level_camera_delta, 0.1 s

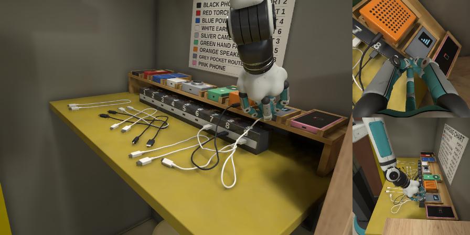R 234 174 580, 41 78 48, 51 23 -83, 10, tips 0 -12 146, 9 -3 146, 5 10 146, -11 11 147, -17 -6 148. Base. Camera 300, 2 34 94, 100 -5 0

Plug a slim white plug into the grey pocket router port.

R501500500501500499490t500502499i498501499m500497499r506497497l508503497 B500500500
